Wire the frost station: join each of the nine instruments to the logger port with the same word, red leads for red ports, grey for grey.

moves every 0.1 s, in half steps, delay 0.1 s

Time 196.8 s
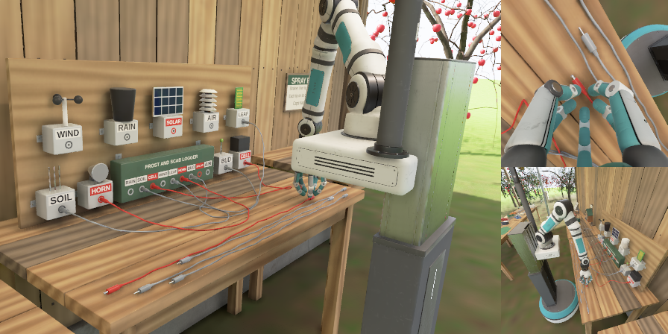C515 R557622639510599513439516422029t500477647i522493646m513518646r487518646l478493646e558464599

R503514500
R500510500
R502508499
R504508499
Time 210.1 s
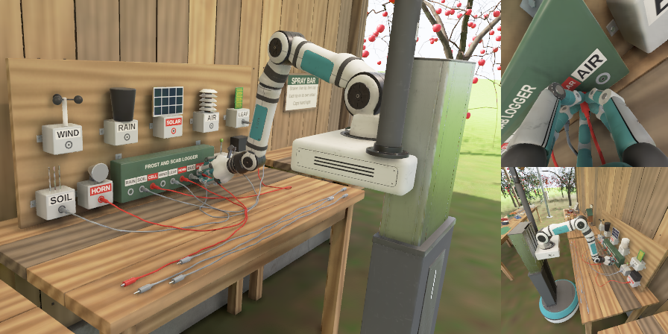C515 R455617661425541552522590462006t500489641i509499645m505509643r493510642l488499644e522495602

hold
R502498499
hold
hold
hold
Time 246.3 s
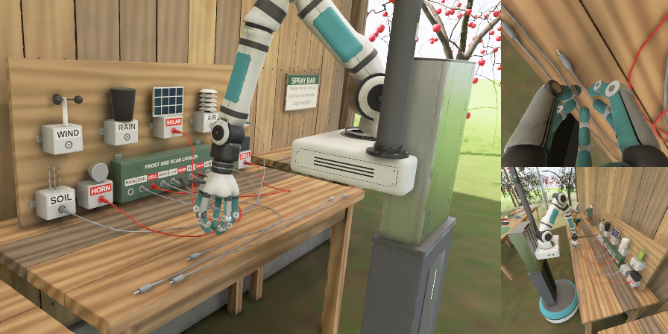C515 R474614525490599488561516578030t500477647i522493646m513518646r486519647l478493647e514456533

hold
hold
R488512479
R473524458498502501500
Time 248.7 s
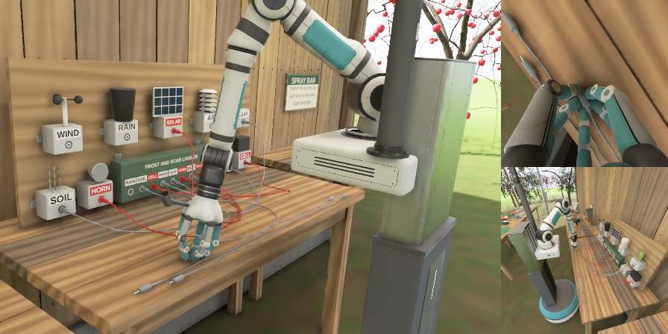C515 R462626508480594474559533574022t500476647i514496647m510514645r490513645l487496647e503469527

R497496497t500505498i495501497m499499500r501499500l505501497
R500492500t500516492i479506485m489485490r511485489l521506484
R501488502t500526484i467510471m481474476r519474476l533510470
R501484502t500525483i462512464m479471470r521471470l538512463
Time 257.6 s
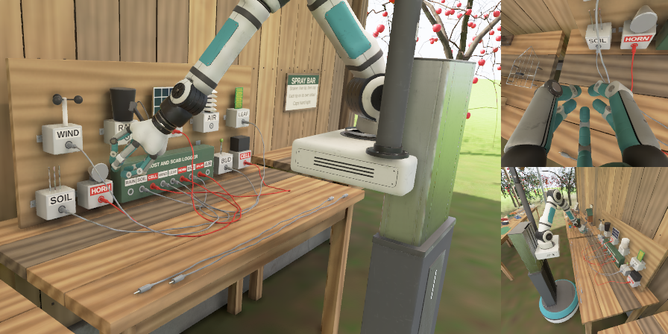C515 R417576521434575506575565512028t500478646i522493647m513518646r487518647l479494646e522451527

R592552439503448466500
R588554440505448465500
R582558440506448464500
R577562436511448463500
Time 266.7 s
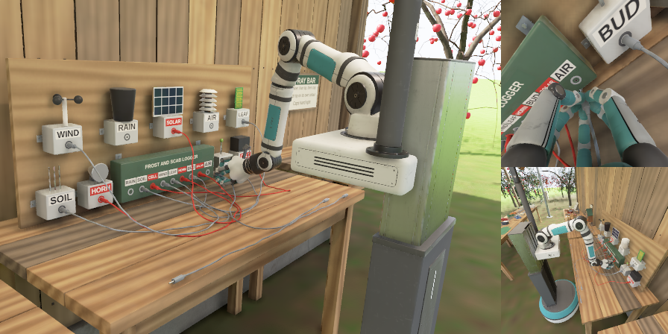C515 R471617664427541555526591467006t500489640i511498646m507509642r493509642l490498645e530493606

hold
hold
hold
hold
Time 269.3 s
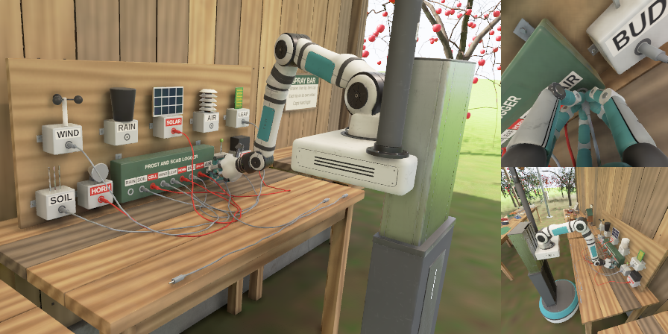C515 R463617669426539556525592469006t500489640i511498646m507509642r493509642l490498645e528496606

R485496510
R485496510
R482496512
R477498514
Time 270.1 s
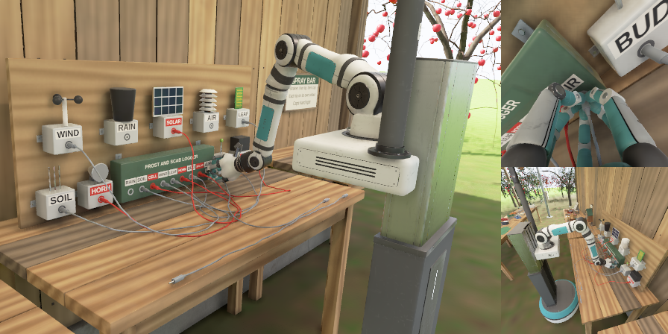C515 R462617669427539556525592469006t500489640i511498645m507509642r493509642l490498645e527497606

hold
hold
hold
R502498499500500500500
hold
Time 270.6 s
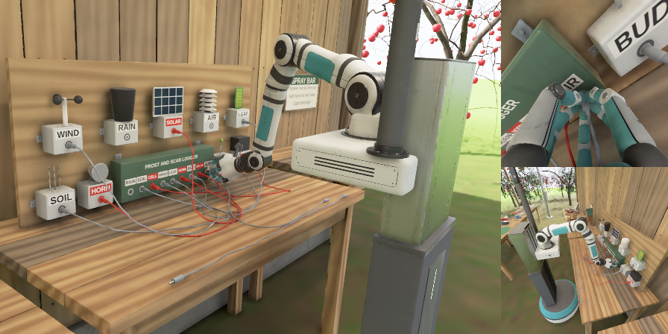C515 R462617669427539556525592469006t500489640i511498645m507509642r493509642l490498645e527497606

hold
hold
hold
R502498499
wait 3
Rt500511493i473508480m487483485r514483485l525507480
R499498498t500503498i493502496m496496497r504495497l506502496
R496498498501498502500t500499500i501500500m499500500r501500500l499500500
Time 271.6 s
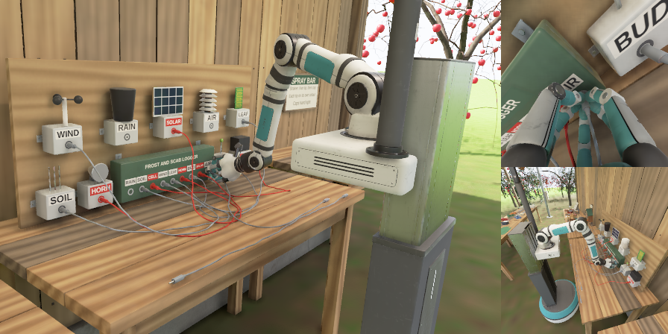C515 R462617669427539556525592469007t500489640i511498646m507510642r493509643l489498645e527496606

Rm499500500l499500500
R497498500i500500499m499500499r501500499l499500499
Rt500499500i500500499m500500499r500500499l499500499
Rt500498500m501500499r499501499l499500500
Ri500499499l499500500
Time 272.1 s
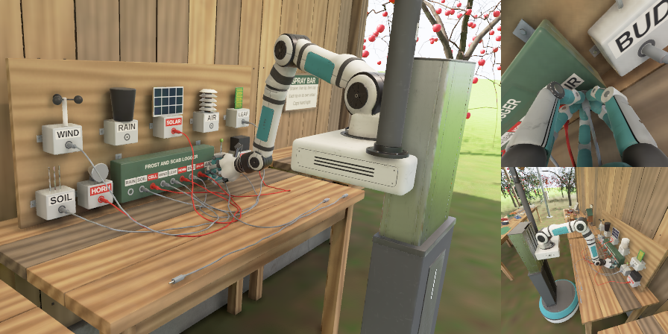C515 R462617669426538556525592469011t500487640i514498646m509512643r493511643l487497645e527497606

Ri499499499m500500499r498500499
Rm500500499r499500500
R503498497
Rt500501500
R509496492t500502500i498500499
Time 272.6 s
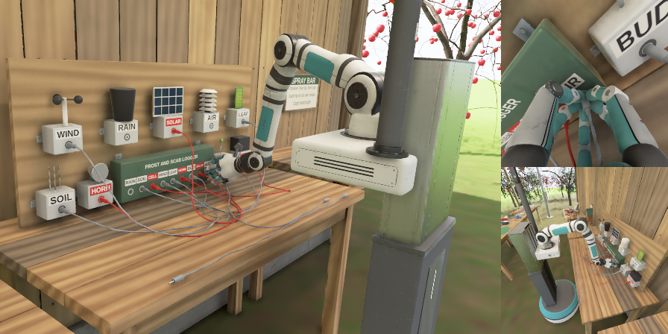C515 R462617669426538555525592469014t500486640i515497646m510512642r491512642l486497645e527497606

R529490479
R547480463496502498500i497500499
R561466452485506494500m499499500
R569450448472510492500t500498501i501499500m500501501r499502501l498499500
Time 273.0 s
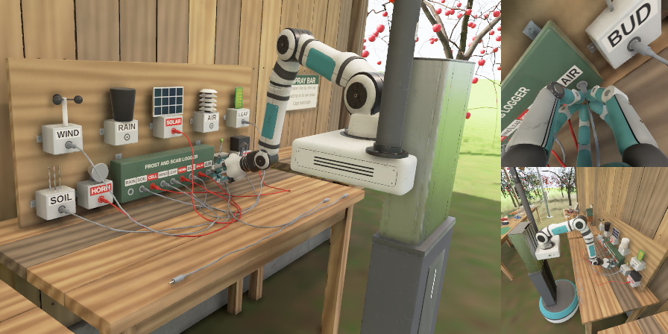C515 R469614664427541555525591467013t500487640i513497645m510512642r491512642l486497645e529493605

R576432445461516493500t500495504i507497501m502504503r497504503l494497501
R583424444452522496500t500493504i509496501m503505503r496505503l493496501
R595438439446528495500t500493504i507497501m503504503r497505503l494497501
R607456438444536492500t500495503i504498501m502503502
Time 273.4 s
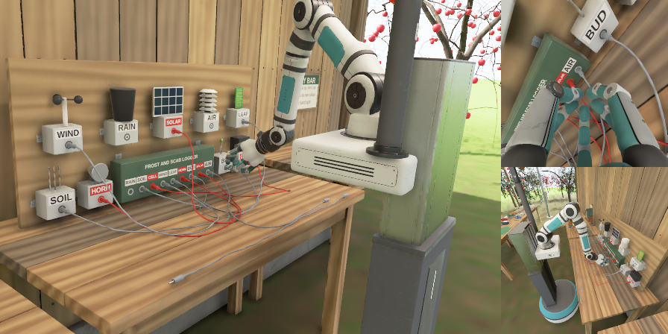C515 R486601651436560549522575438022t500482644i519494646m512516645r488516645l481494646e539469596

R614472440447542489500t500497502r499502501
R616482440450544487500t500498501
R616490440455548483500
R615496441459550479500
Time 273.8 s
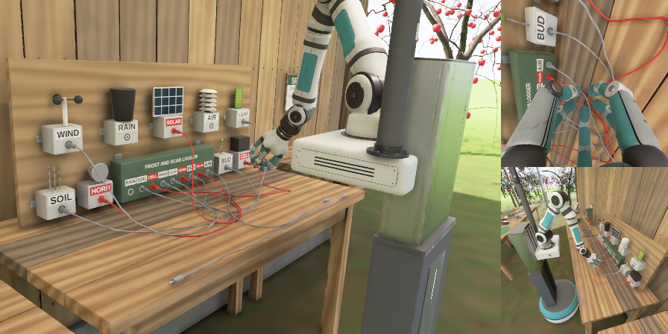C515 R511596637456581539502544410028t500478647i521493646m513518646r487518646l479493646e552451583

R612502447465550477500
R607506453471550475500
R605512460475550474500
R601518468478550474500
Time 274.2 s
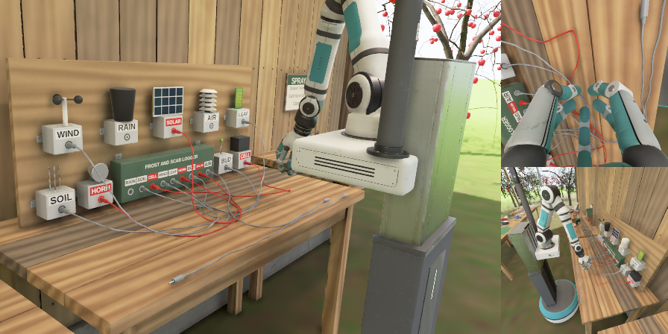C515 R536597625483594529473524407029t500477647i521493646m513518646r487518646l479493646e559444573

R596528481482546476500
R587536493485540479500
R572540508489532483500
R552540516491522489500
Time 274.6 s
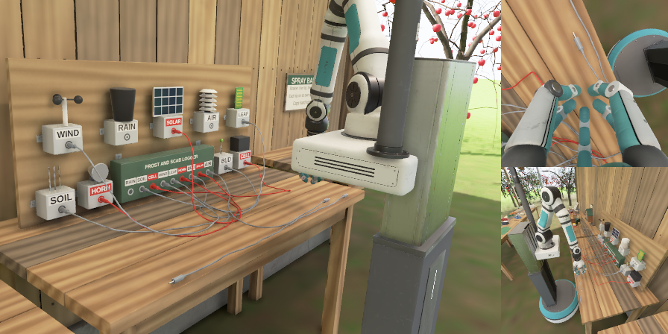C515 R556604621505598518448518417029t500477647i521493646m513518646r487518646l479493646e561445577

R535534518493514495500
R523526515496508498500
R512514511499504498500
R505504506
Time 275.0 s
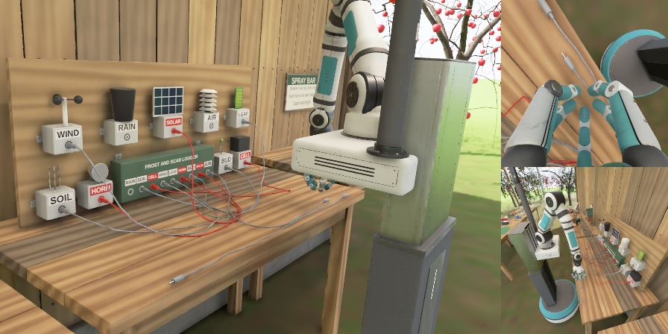C515 R563611624510599513441516421029t500477647i521493646m513518646r487518646l479493646e563452587

hold
hold
hold
hold
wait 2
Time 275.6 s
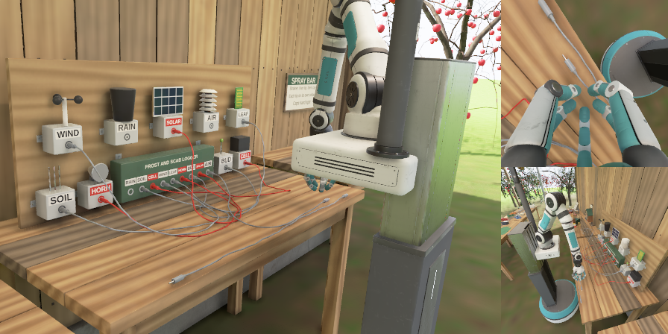C515 R563611625510599513440517421029t500477647i521493646m513518646r487518646l479493646e563452588

hold
R500500500
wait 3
R513518515501502502500
R524536532501504502500
R530542540
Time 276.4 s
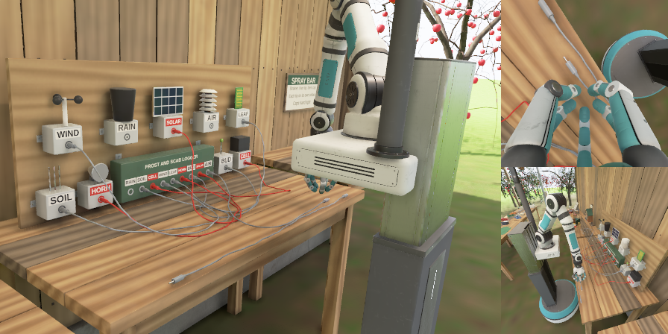C515 R565614627510599513440517422029t500477647i521493646m513518646r487518646l479493646e563454590

R528538540500502500500
R521532529
R515526518
R506520508
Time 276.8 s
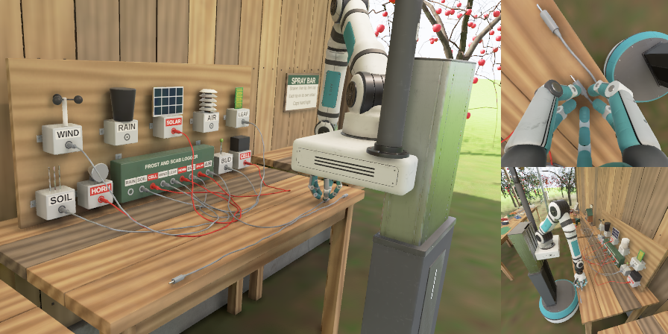C515 R570623635510599513438516423029t500477647i521493646m513518646r487518646l479493646e566462599

R503514503
R500510500
R502510499
R503510500t500498501
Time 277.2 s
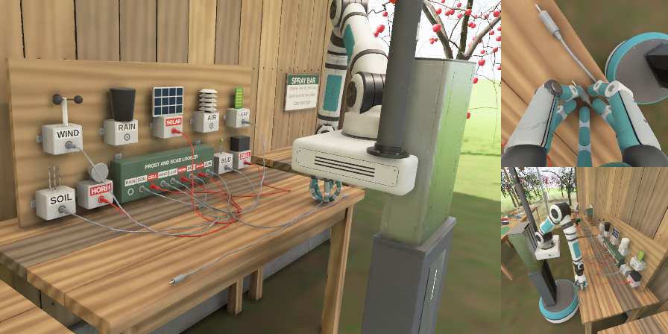C515 R571625636511599513439517423028t500479645i521493646m513518646r487518646l479493646e567465602

R504510502
R505510503500500500500t500496502
R507510505502502499500t500496503i499500500m499499500r501499500l501500500
R508510506503500497500t500499503i496501500m497496500r503496500l504501500
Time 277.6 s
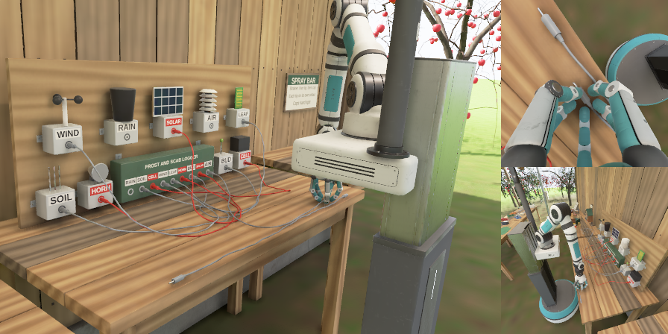C515 R572625637511598514439518423026t500481644i521493646m513518646r487518646l479493646e567465602

R508512506506500495500
R508508504509500492500t500498501i495502500m498497500r502497500l504501500
R508508506511500491500i495502500m501501500r499501500l504501500
R508508509512500490500i495502500l504501500
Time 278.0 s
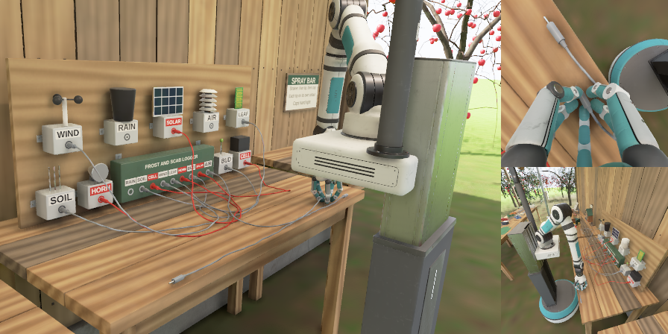C515 R573626638516597520440525425020t500480646i517494647m510514646r489514646l482494646e566466603

R505506509514500491500i495502500m502502501r499502501l504502500
R502502506511500494500i495502500m502503502r498503502l504502500
R503500503506500495500i495502500l505502500
R503496503i499500499m502503502l505501500
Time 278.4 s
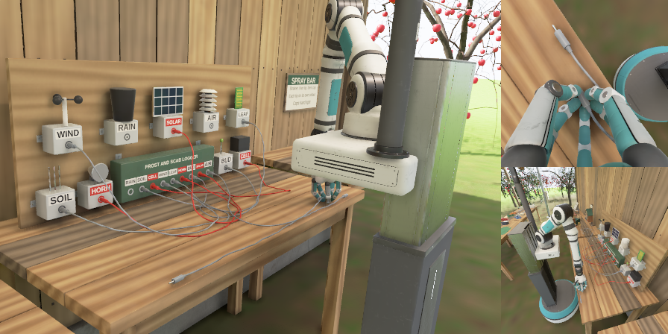C515 R574626640521594527441534427022t500477647i513496648m510514645r490514645l486496647e564468604

R503492503t500507497i490503494m497495498r503495498l509502495
R503488500t500518490i475508481m487482486r513482486l524507482
R502486499t500527483i463511467m480472473r521471473l535510467
R500482497t500522485i461512462m479472471r521473471l537512463
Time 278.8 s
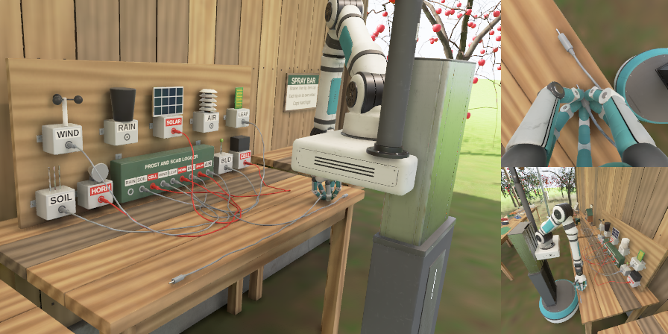C515 R574625640522594528441535427009t500487642i511498646m508510643r492510643l489497646e563467603

R500478497t500515490i460511461m481475474r519476474l536511464
R500470497i461510463l535510467
R499464496i462510464r519477475
R499474496
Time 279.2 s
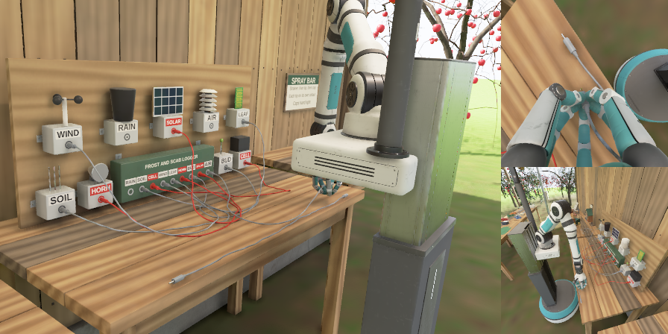C515 R574619640522594528441535427007t500489641i511498646m508509642r493509642l490497645e564463599

Ri461510463
hold
hold
R481464503504494502500
R460432505507486505500
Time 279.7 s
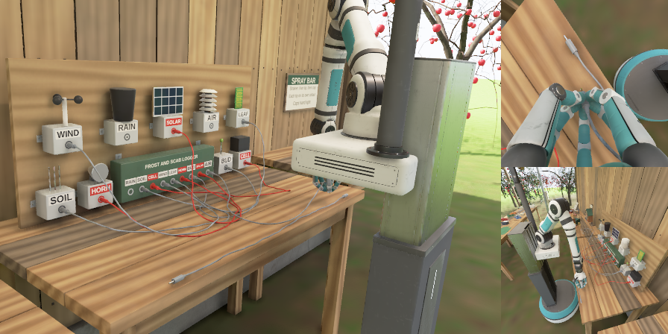C515 R574617640522594528441535427007t500489641i511498646m508509642r493509642l490497645e564460597

R456434503505482509500
R460452502500480510500t500514490i461509462m481476475
R463462505499480511500
R461464506499480511500
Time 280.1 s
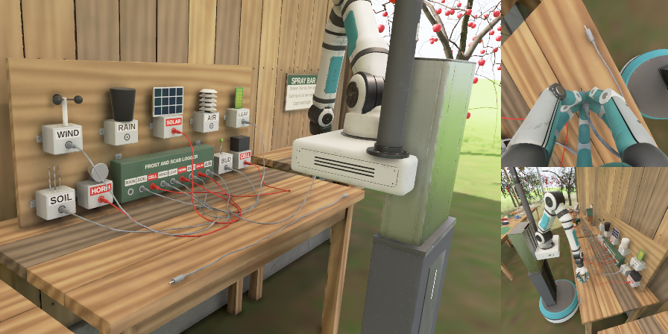C515 R565605641513594533449535421007t500489641i511498646m508509642r493509642l490497645e563451586

R457462504499476511500
R437452505504466517500t500514491i460509461m480477475r520478476l535511466
R420446507506456523500
R429456505507460521500
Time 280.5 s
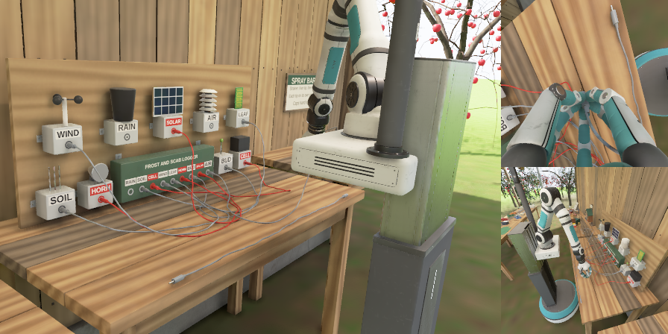C515 R553596642497594535462531413007t500489641i511498646m507509642r493509642l490498645e564445578

R447470502508472516500
R457476504510476512500
R460478505510476512500
R446474503514472514500
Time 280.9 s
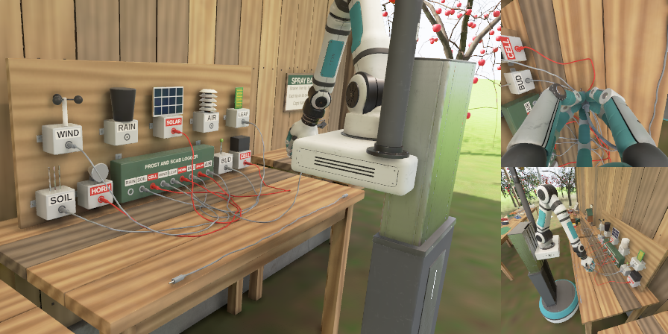C515 R539588644477590537481533408007t500489641i511498646m507509642r493509642l490498645e565443573

R429468505521464516500
R415466508530458517500t500513491i460509460l535510465
R411466512536458515500
R409468516541460512500
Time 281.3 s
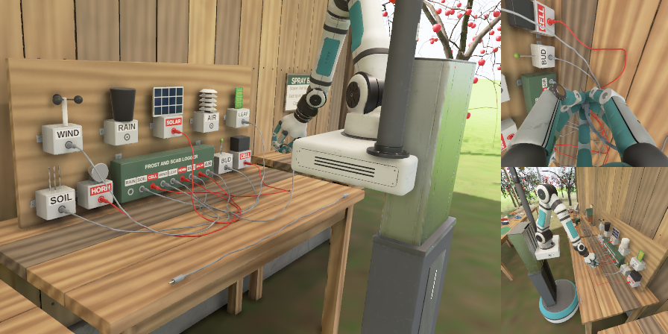C515 R524582645457580542500547411007t500489641i511498646m507509642r493509642l490498645e563442571

R407470520546460511500
R407474523548464507500t500513492i459509459r520479476
R408476527552470503500
R409482531554474502500
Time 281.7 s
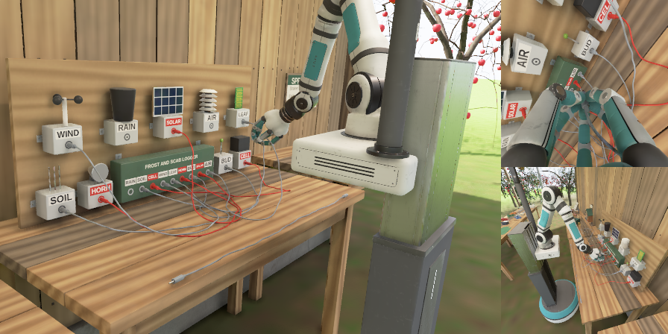C515 R503575650439561551518573434007t500489641i511498646m507509642r493509642l490498645e557446576

R408486537554478499500
R415490542544484500500
R427494540530488501500
R444498533518492503500t500512492i459509458m480478476l536511465
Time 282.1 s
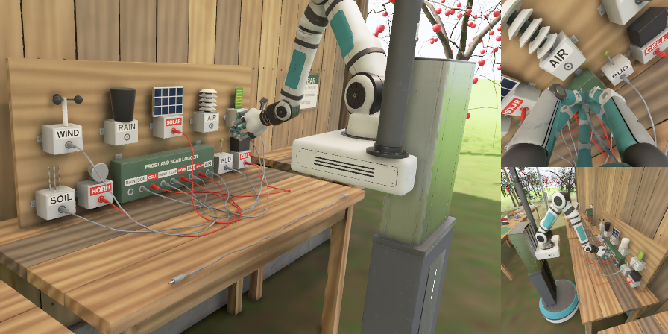C515 R482571659431541559527591469007t500489642i511498646m507509642r493509642l490498645e547453583

R462498526510496502500
R476498518504498502500
R488498507
hold
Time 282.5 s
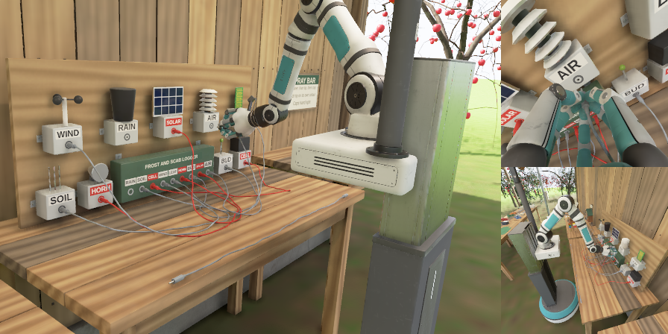C515 R473570665428534560527594479007t500489642i511498646m507509642r493509642l490498645e542459587

Ri458508457r521480477
hold
hold
hold
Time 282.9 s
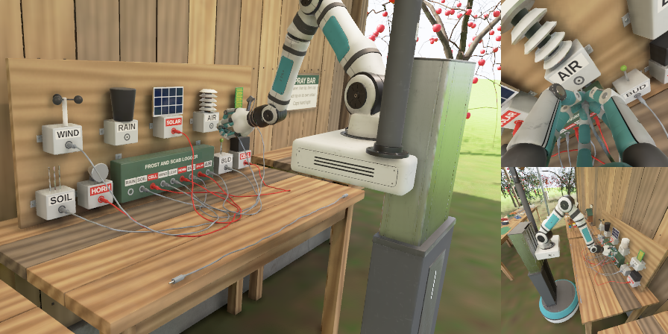C515 R472570665428534560527594479007t500489642i511498646m507509642r494509642l490498645e542459588

hold
R498498501501500502500
R497498505t500511493i458509456l536510464
R495498507503498503500
R494498505
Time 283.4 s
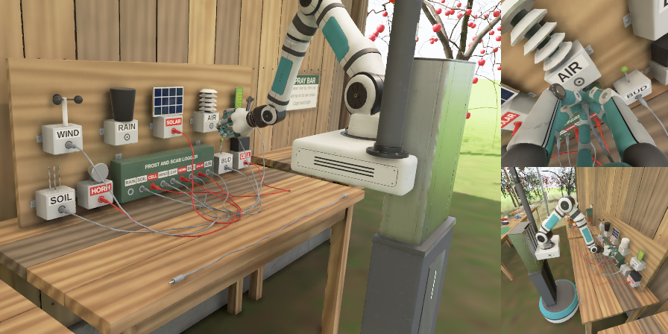C515 R471570666427533560526594479007t500489642i511498646m507509642r494509642l490498645e541459588

R494500505501500504500
R492500506
R492498506501500502500i458509455m480479477
R492496506
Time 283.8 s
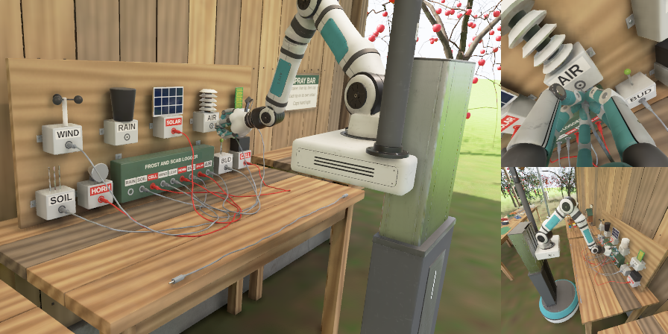C515 R469571668426531560524595480007t500489642i511498646m507509642r494509642l490498645e540461589

R494498505
R494498505
R492498506
R492498506t501511494i457508454r520480478
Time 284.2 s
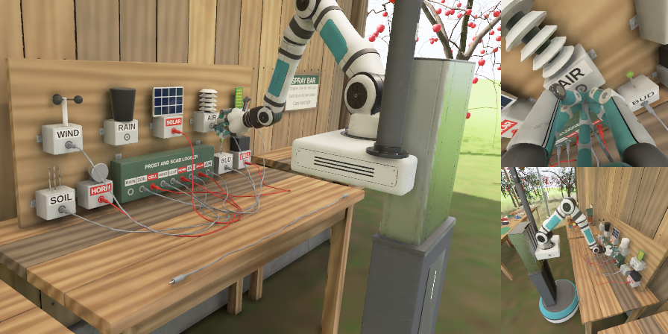C515 R467570669426531560524595481007t500489642i511498646m507509642r494509642l490498645e540462590

R492498506
R491498508
R489498509
R489496509
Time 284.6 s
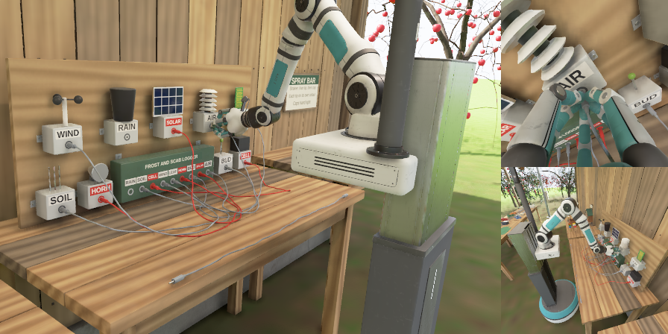C515 R466571671426531560524595481007t500489642i511498645m507509642r494509642l490498645e539463590

R488496510
R485498513t501510494i457508453l537509463
R483498514
R485498513t500518486i463511465m482476475r517475474l535510467
